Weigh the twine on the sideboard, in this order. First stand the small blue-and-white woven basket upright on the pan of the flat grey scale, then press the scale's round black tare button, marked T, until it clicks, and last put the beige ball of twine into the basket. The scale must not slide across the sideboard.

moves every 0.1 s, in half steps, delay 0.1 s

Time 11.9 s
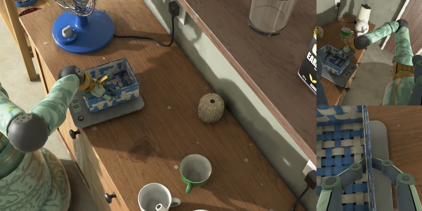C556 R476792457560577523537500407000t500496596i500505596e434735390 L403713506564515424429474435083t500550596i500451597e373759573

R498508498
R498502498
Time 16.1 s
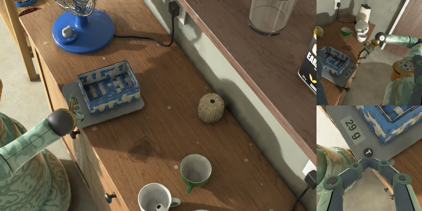C556 R451792439508575565599500488000t500495597i500503597e402750370 L403713506564515424429474435083t500550596i500451597e373759573

R498510500
R498500500t500504498i500493497
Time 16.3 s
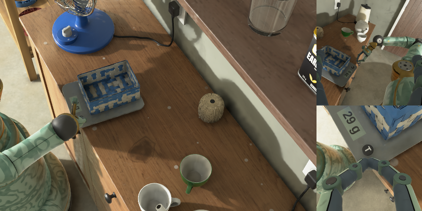C556 R451795439507575565599500489000t500495596i500502597e402750370 L403713506564515424429474435083t500550596i500451597e373759573

hold
R498500504i500494497
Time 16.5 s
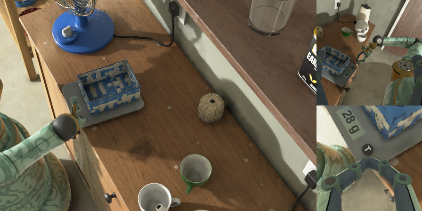C556 R451795439507575565599500489000t500495596i500502597e402750370 L402713506564515424429474435083t500550596i500451597e373759573

R500514522
R500530536500500498500t500504498
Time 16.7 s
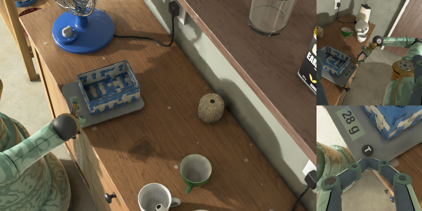C556 R452797441507575565599500489000t500495596i500502597e404750370 L402713506564515424429474435083t500550596i500451597e373759573

R498538532
R498536518
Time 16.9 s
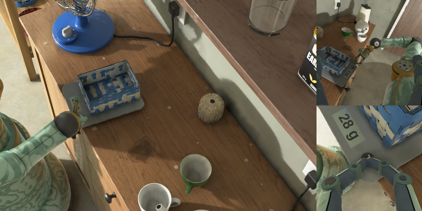C556 R452801445508575565599500489000t500495596i500502597e409751371 L403713506564515424429474435083t500550596i500451597e373759573

R498528506t500503498
R498518500498500500500
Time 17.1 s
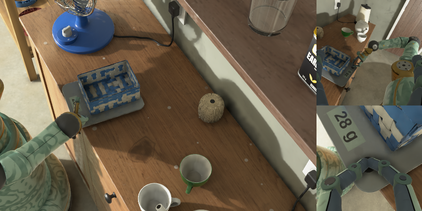C556 R452804446508575566599499489000t500495596i500502596e411751371 L403713506564515424429474435083t500550596i500451597e373759573

R498512500498500500500t500507497i500489495
Rt500514492i500479486
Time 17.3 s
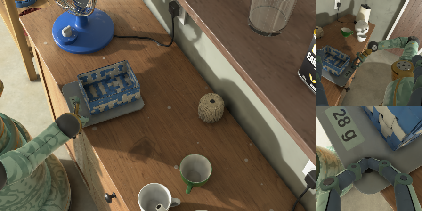C556 R452805446508575565599499489000t500495595i500502596e411751371 L402713506564515424429474435083t500550596i500451597e373759573

Rt500520487i500472477
hold
R500504496t500519489i500474479
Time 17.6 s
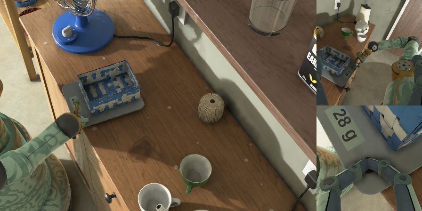C556 R452805446508575565599499489000t500496595i500501595e411751372 L402713506564515424429474435083t500550596i500451597e373759573

R498480492t500506499i500486493
R498446486500502500500t500477507i500519506
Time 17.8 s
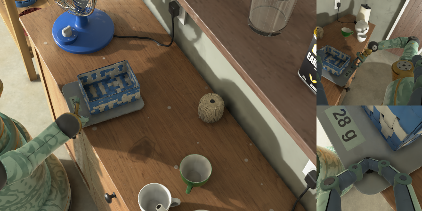C556 R452804446508576565599500489000t500496595i500501596e410751371 L403713506564515424429474435083t500550596i500451597e373759573

R498414482500510498500t500458503i500545502
R500400482502518498500t500460500i500547500
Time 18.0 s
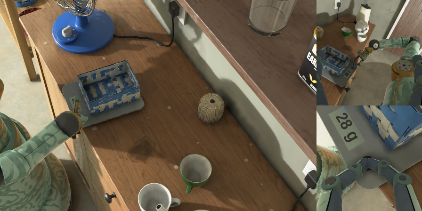C556 R452797444509575565599499487009t500486600i500506599e405749370 L403713506564515424429474435083t500550596i500451597e373759573

R516408486502526498500t500473495
R536422492502534496500e498496500
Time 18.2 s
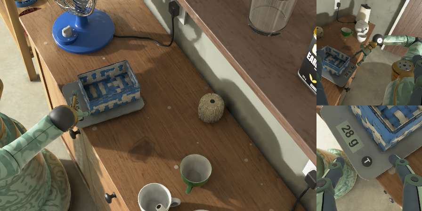C556 R453786442515575564598499479071t500458599i500540600e401748370 L402713506564515424429474435083t500550596i500451597e373759573

R558444500504538496500
R574464506504538496500
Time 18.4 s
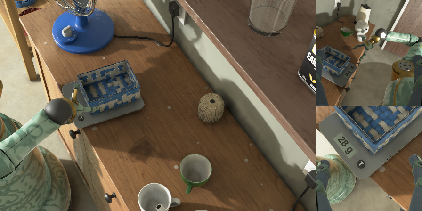C556 R458778442525574562594497466083t500451597i500548597e404748371 L402713506564515424429474435083t500550596i500451597e373759573

R580482510504536496500
R582494512504536496500
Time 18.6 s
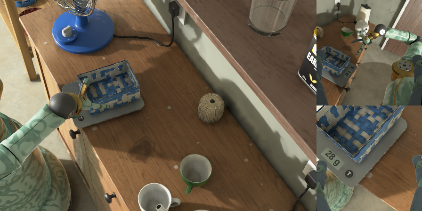C556 R465776442532573560590497456083t500451596i500549597e407747371 L403713506564515424429474435083t500550596i500451597e373759573

R584500514504538496500
R584502514504538496500
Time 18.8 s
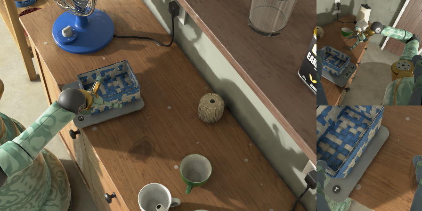C556 R477775444543572555581497441083t500450596i500549597e418750374 L403713506564515424429474435083t500550596i500451597e373759573

R584500514504538496500
R584500514504538496500
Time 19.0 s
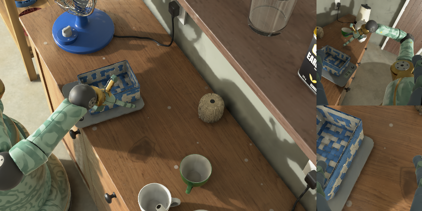C556 R487776445552570549571497430083t500451596i500549597e426755377 L403713506564515424429474435083t500550596i500451597e373759573

R584500514502538496500
R584502516502536496500
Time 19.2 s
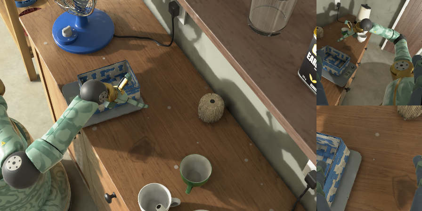C556 R496776447559569542560497420083t500451596i500549597e434762382 L403713506564515424429474435083t500550596i500451597e373759573

R584500516504536496500e566550566
R582500514504538496500e560536570
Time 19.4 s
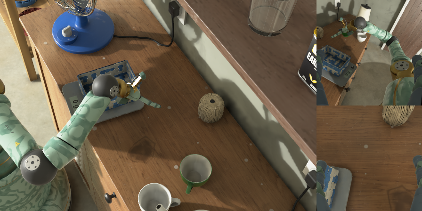C556 R506776448565568534549497413083t500451596i500549597e441768389 L403713506564515424429474435083t500550596i500451597e373758573

R582500514502538496500
R584500516502536496500
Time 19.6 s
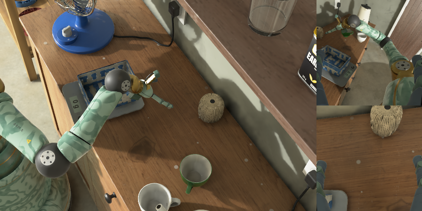C556 R516776450570567525536498407083t500451596i500549597e447771397 L403713506564515425429474435083t500550596i500451597e373758573

R586500516502536496500
R588500516502534496500
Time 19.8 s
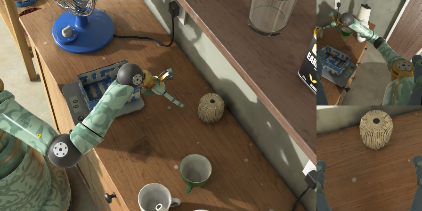C556 R523777451573566518526499403083t500451596i500549597e450772402 L403713506564515425429474435083t500550596i500451597e373758573

R582500514502524496500
R568498510502514496500
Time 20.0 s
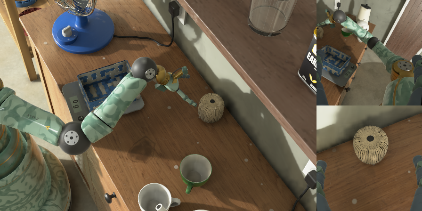C556 R536777453576565508511499401083t500451596i500549597e456771416 L403713506564515424429474435083t500550596i500451597e373758573

R538498504500506498500
hold
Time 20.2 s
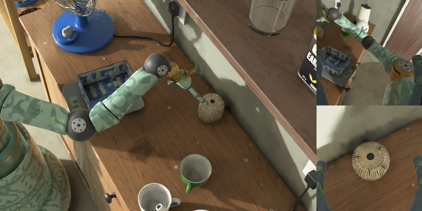C556 R541777454577564505507500400083t500451596i500549597e457770420 L403713506564515424429474435083t500550596i500451597e373758573

hold
hold
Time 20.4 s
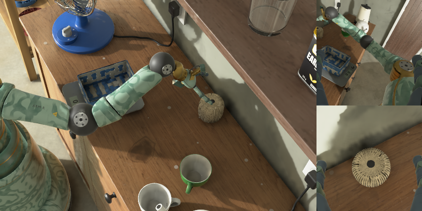C556 R543777454577564505506499400083t500451596i500549597e458770422 L402713506564515424429474435083t500550596i500451597e373758573

hold
hold
R510528500
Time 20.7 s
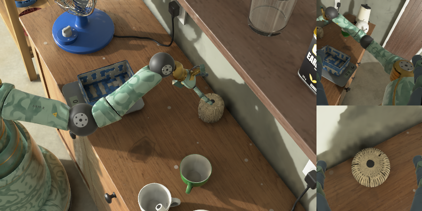C556 R543777454577564505506499400083t500451596i500549597e458770422 L402713506564515424429474435083t500550596i500451597e373758573

R520560502
R520576502
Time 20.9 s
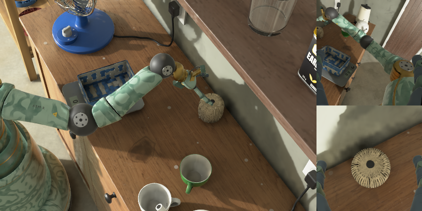C556 R544779454577564505506499400083t500451596i500549597e458770422 L402713506564515424429474435083t500550596i500451597e373758573

R512578500502500502500
R504564500
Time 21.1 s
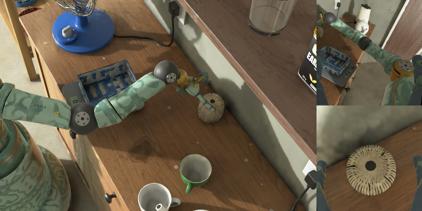C556 R547790454577564505506500400083t500451596i500549597e458775425 L403713506564515424429474435083t500550596i500451597e373758573

R500546500
R498524498
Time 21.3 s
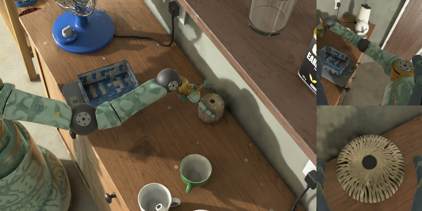C556 R548797454576565505506500400083t500451596i500549597e457777426 L403713506564515424429474435083t500550596i500451597e373758573

R496506500
hold
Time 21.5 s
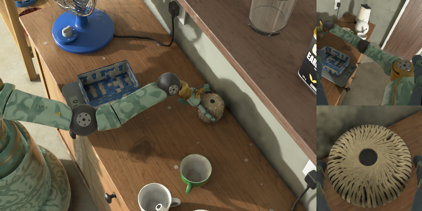C556 R548799454576565505506500400083t500451596i500549597e457777426 L402713506564515424429474435083t500550596i500451597e373758573

hold
hold
hold
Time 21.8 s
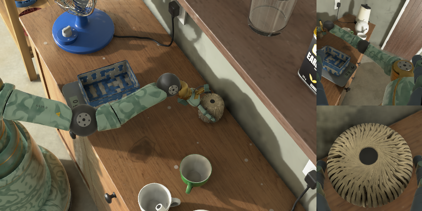C556 R548799454576565505506500400083t500452596i500548597e457777426 L402713506564515424429474435083t500550596i500451597e373758573

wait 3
Rt500505500i500495500
R496500500
Rt500505500i500495500
Rt500504500i500496500
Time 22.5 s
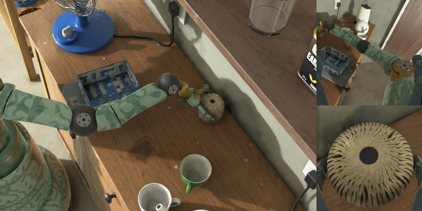C556 R548799454576565505506500400076t500456596i500543597e457777426 L402713506564515424429474435083t500550596i500451597e373758573

Rt500504500i500496500
Ri500496500
Rt500503500i500496500
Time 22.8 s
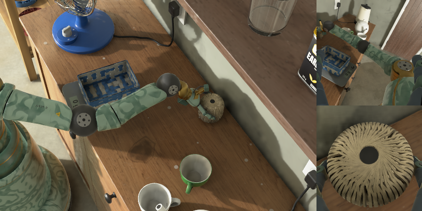C556 R548799454576565505506500400071t500459597i500541597e457777426 L402713506564515424429474435083t500550596i500451597e373758573

Ri500496500
Rt500503500i500501500
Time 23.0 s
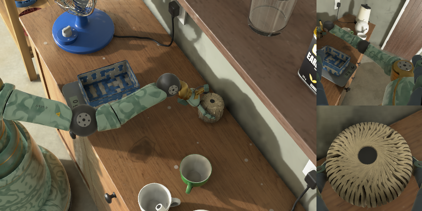C556 R548799454576565505506500400069t500460596i500540597e457777426 L403713506564515424429474435083t500550596i500451597e373758573

Rt500508501i500485501
Rt500519501i500469498
Rt500527498i500456490
Rt500528498i500458491
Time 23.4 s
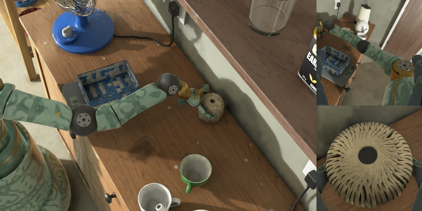C556 R548799454576565505506500400065t500461597i500537597e457777426 L402713506564515424429474435083t500550596i500451597e373758573

R496494498t500529496i500459489
R496470498
R496440500
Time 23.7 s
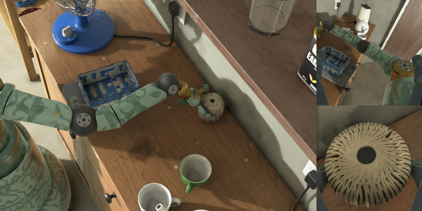C556 R548798454576565505506500400065t500462597i500537597e457776425 L403713506564515424429474435083t500550596i500451597e373758573

R492416500498498500500
R484406500498494500500
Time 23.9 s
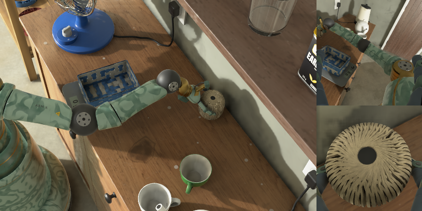C556 R548791454576565505507500400065t500462597i500537597e458772425 L403713506564515424429474435083t500550596i500451597e373758573

R468406504500488502500
R450414508500484504500
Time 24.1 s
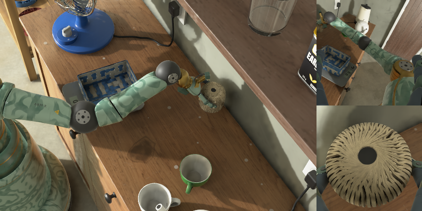C556 R546781455576565507510500400065t500462597i500537597e458769423 L403713506564515424429474435083t500550596i500451597e373758573

R428434512498482504500
R414456516498482504500
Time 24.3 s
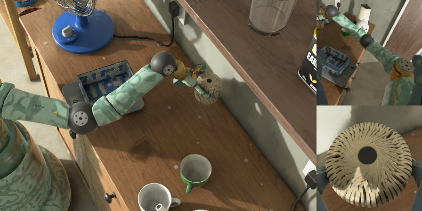C556 R539772456574566512516500401065t500462597i500537597e457767418 L402713506564515424429474435083t500550596i500451597e373758573

R406476518498482506500
R402488518498482506500
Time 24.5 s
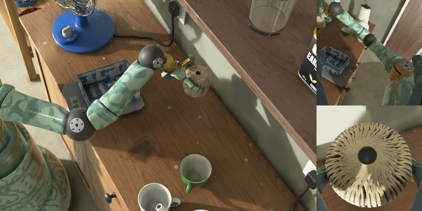C556 R530768458572567517523499403065t500462597i500537597e455768413 L402713506564515424429474435083t500550596i500451597e373758573

R400496518498482504500
R398500518498482504500
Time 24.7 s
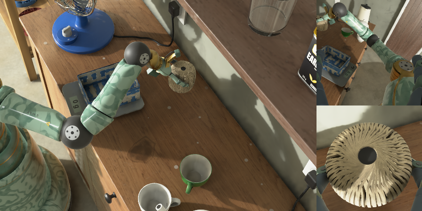C556 R519767460569569521530499405065t500462597i500537597e453769407 L402713506564515424429474435083t500550596i500451597e373758573

R400500518498480504500
R400500520498480504500
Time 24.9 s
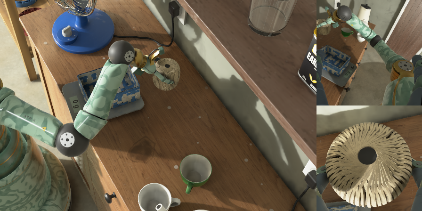C556 R508768462567570525536498407065t500462597i500537597e451769403 L402713506564515424429474435083t500550596i500451597e373758573

R400500520498482506500
R402500518498482506500
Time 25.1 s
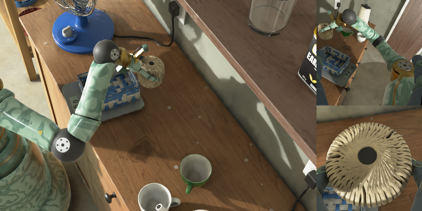C556 R497768464563572529543498410065t500462597i500537597e449768400 L402713506564515424429474435083t500550596i500451597e373758573

R402504518500482504500
R408510516500484504500
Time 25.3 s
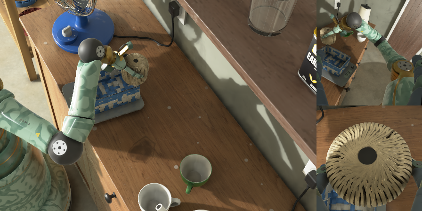C556 R486768467560573533549499413065t500462597i500537597e448768398 L403713506564515424429474435083t500550596i500451597e373758573

R428520512498490504500
R454528508500494502500
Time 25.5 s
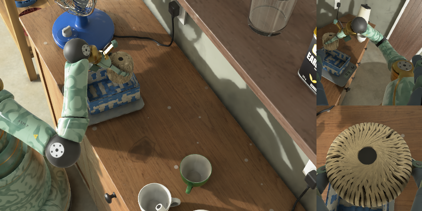C556 R477770468557574536554499416065t500462597i500537597e447768397 L402713506564515424429474435083t500550596i500451597e373758573

R478520504
R492504502
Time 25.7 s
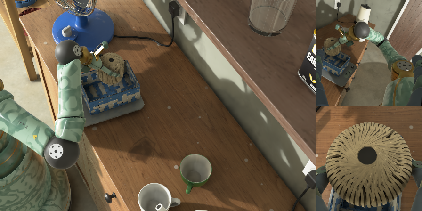C556 R473773469556574537555500417065t500462597i500537597e447769396 L402713506564515424429474435083t500550596i500451597e373758573

hold
R498498500
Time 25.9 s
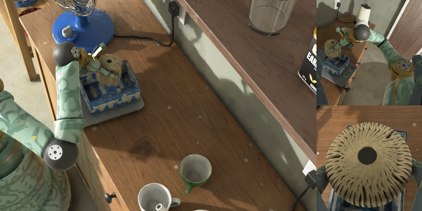C556 R472774469556574537556500417065t500462597i500537597e447769397 L403713506564515424429474435083t500550596i500451597e373758573

R498504498
R498536498
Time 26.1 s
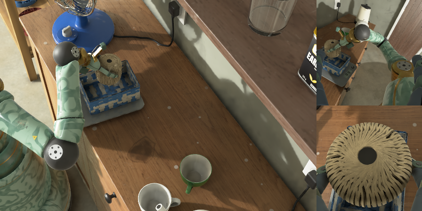C556 R472774469556574537556500417065t500462597i500537597e447769396 L403713506564515424429474435083t500550596i500451597e373758573

R498568498
R496576498
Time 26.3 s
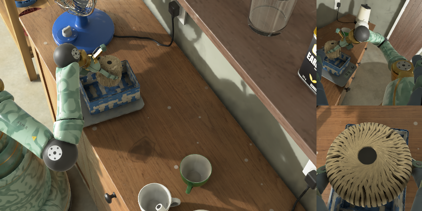C556 R473779469556574537555500417065t500462597i500537597e444771394 L402713506564515424429474435083t500550596i500451597e373758573

R496566498
R496546498
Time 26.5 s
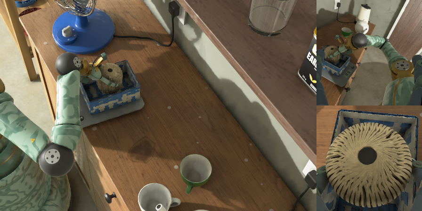C556 R472788469556574537555500417065t500462597i500537597e443772392 L402713506564515424429474435083t500550596i500451597e373758573

R496528498
R498512500
